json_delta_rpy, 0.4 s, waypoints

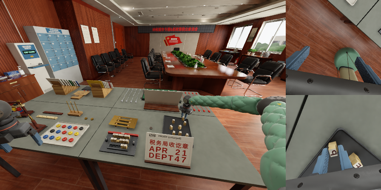R 781 -652 44, 0 0 -100, -94 -35 0, 24. L 594 430 293, 0 0 -100, 0 -100 0, 110. Camera 149 -27 735, 84 -25 -48, -28 -96 0

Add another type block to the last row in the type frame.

{"right": {"position": {"x": -0.4, "y": -0.2, "z": 0.1}, "rotation": {"roll": 0.0, "pitch": -0.1, "yaw": 0.0}, "grip": 0.00}, "left": {"position": {"x": -0.4, "y": 0.2, "z": 0.2}}}
